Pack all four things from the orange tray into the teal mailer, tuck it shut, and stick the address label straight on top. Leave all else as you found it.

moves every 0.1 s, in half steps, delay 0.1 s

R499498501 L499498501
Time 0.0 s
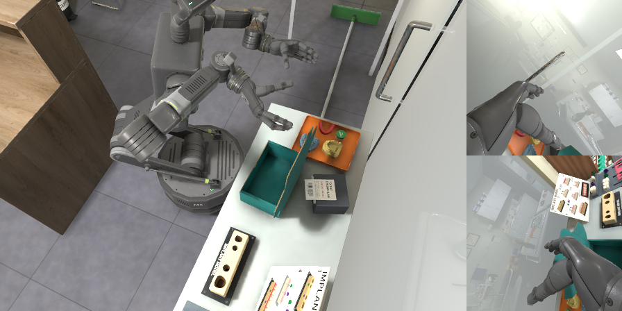C560 R528685398600509497493537407096t515488623i521606624m504606625r487607622l472604602e432676368 L549720475539502408408496461096t515512623i521394624m504394625r487393622l472396602e512754579

R497492503 L497492503e491518489
R494480503e490478504 L496478501e476546468
R493462504499500499500e486456509 L494462503499500499500e459556448
R492450503e485442510 L494450503e451546438
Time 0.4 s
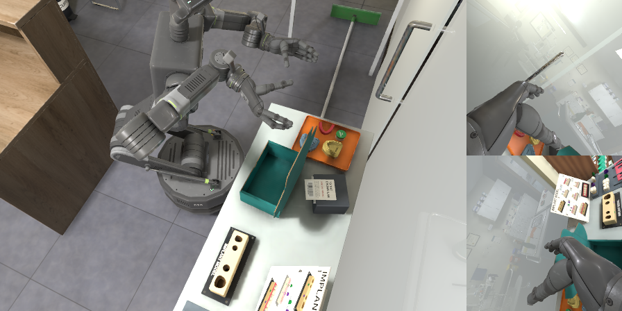C560 R528682398600509497494536407096t515488623i521606624m504606625r487607622l472604602e431673369 L548716475539502408408496461096t515512623i521394624m504394625r487393622l472396602e509760573

R494438503e483434511 L497440503e451528433
R497440503e486434511 L499442501e454512438
R500448503500500500500e490438510 L500450503e459498451
R500456503e493442507 L500456503e462490462
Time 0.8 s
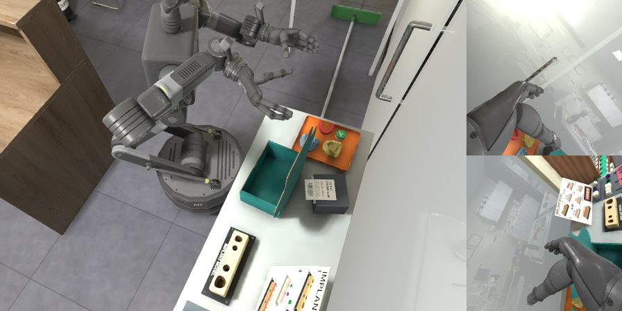C560 R527672398600509497494536407096t515488623i521606624m504606625r487607622l472604602e428663371 L548706475539502408408497461096t515512623i521394624m504394625r487393622l472396602e502763564

R501458501e494444506 L500458503e463486464
R503456503e496444504 L501456501e463482461
R503456503e496444504 L501456501e463482458
R503456503e496444504 L501458501e464480456
